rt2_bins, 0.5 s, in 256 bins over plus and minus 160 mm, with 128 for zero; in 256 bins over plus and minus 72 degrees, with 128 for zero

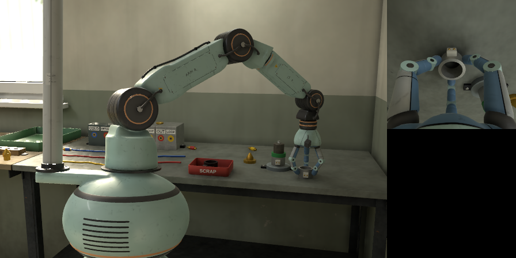R 345 -516 27, 0 0 -100, 58 82 0, 47, tips 0 -31 146, 28 16 146, -27 16 146. Base. Camera -1098 -354 422, 97 16 -17, 17 -99 0

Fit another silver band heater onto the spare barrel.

0 130 130 184 128 128 128 200 128 137 122 117 121 119 139 121 119 128 128 128
